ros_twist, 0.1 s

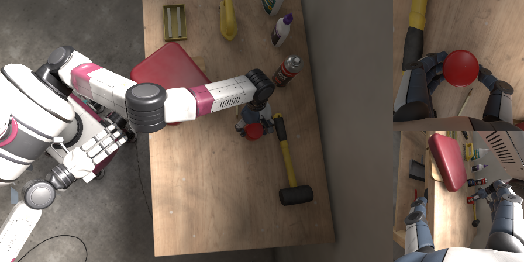R 395 162 176, 6 91 -41, 31 37 88, 126, tips 0 -75 145, 23 74 147, 0 74 147, -23 74 147. L 705 501 32, 35 -21 -91, -50 -87 0, 58, tips 0 41 145, 23 -29 146, 0 -34 146, -23 -27 146. Camera 654 243 1009, -10 12 -99, 76 65 0

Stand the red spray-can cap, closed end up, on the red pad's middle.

right_twist: {linear: {x: 0.000, y: 0.000, z: 0.000}, angular: {x: 0.00, y: 0.00, z: 0.00}}
right_gripper: {position: 0.126}
right_thumb: {thumb_x: 0.000, thumb_y: 0.000, thumb_z: 0.000}
right_index: {index_x: 0.000, index_y: 0.000, index_z: 0.000}
right_middle: {middle_x: 0.000, middle_y: 0.000, middle_z: 0.000}
right_ring: {ring_x: 0.000, ring_y: 0.000, ring_z: 0.000}
left_twist: {linear: {x: -0.007, y: 0.001, z: 0.076}, angular: {x: 0.00, y: 0.00, z: 0.00}}
left_gripper: {position: 0.042}
left_thumb: {thumb_x: 0.000, thumb_y: 0.000, thumb_z: 0.000}
left_index: {index_x: 0.000, index_y: 0.000, index_z: 0.000}
left_middle: {middle_x: 0.000, middle_y: 0.000, middle_z: 0.000}
left_ring: {ring_x: 0.000, ring_y: 0.000, ring_z: 0.000}
